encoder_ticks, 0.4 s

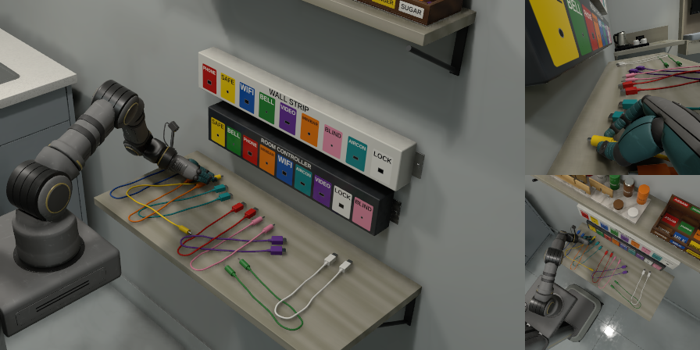R joints -13 64 21 83 88 -79 30, 584 66 12, 79 -24 -56, -29 -96 1, 0, tips 13 31 104, 13 51 105, 5 38 53. Torso joints 574. Base. Camera -531 -1205 1139, 60 58 -55, 71 -70 3
1906,2775,2287,2997,3048,1150,2389,0,13,31,104,13,51,105,5,38,53,574,0,0,2048

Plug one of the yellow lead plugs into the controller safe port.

1903,2787,2285,2988,3046,1151,2392,1,13,30,104,13,52,105,5,38,53,574,0,0,2048
